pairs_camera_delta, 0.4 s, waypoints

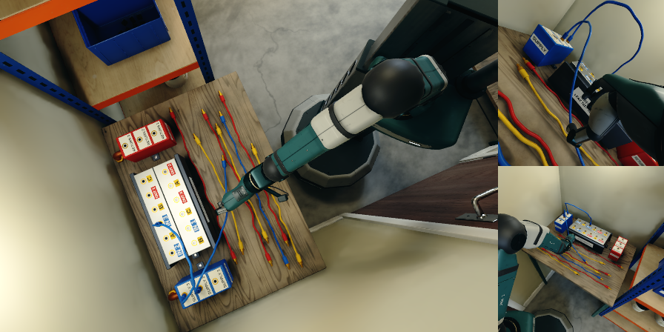R -62 118 948, -26 21 94, -80 50 -33, 39, tips 15 10 116, 15 85 116, 6 44 74. Base. Camera 1032, -1 -12 -99

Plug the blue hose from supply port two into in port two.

position x=-5 y=-31 z=-44 rotation rx=-1.6 ry=-8.6 rz=+1.4 thumb thumb_x=+0 thumb_y=+0 thumb_z=+0 index index_x=+1 index_y=+0 index_z=+0 middle middle_x=+0 middle_y=+0 middle_z=+0
